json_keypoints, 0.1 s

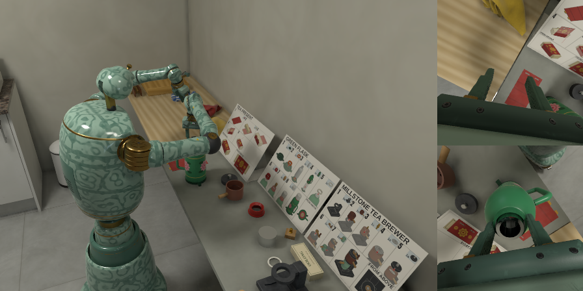R 477 -18 1003, 0 0 -100, -72 70 0, 57. L 612 272 1073, 37 2 -93, 6 -100 0, 58. Base. Camera -369 -1338 1908, 52 68 -51, 80 -60 1
{"right": {"points": [476.6, -17.7, 1123.3, 504.6, -44.4, 1003.3, 449.2, 9.2, 1003.2]}, "left": {"points": [568.1, 269.5, 1184.5, 614.3, 233.3, 1072.8, 609.8, 311.1, 1073.0]}, "base": [0.0, 0.0, 0.000]}

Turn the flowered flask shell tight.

{"right": {"points": [477.0, -17.5, 1121.8, 500.8, -41.7, 1001.9, 453.7, 6.8, 1001.8]}, "left": {"points": [568.4, 269.7, 1184.3, 614.6, 233.6, 1072.5, 610.1, 311.4, 1072.7]}}
